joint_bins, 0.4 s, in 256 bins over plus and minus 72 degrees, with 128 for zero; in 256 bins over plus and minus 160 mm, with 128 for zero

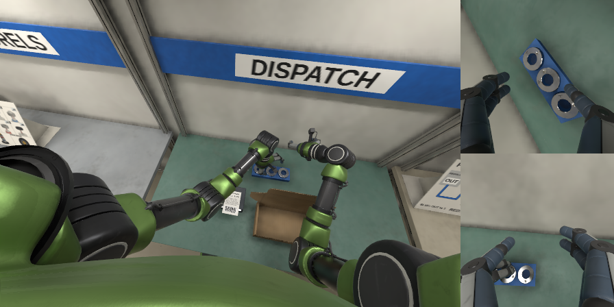R joints 13 1 115 46 -88 59, 601 -233 1114, 75 0 -67, 13 -98 14, 72, tips 0 -45 146, 12 44 146, -12 44 147. L joints -33 22 72 8 -106 -16, 524 -135 966, 21 -50 -84, -62 59 -51, 88, tips 0 53 145, 12 -52 146, -12 -52 147. Torso joints 789. Base. Camera 100 11 1779, 49 10 -86, 19 -98 0

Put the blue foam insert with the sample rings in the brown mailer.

128 128 128 128 128 128 146 128 128 128 128 128 128 128 128 128 123 125 133 97 142 68 198 128 131 128 128 125 128 128 125 128 128 128 128 128
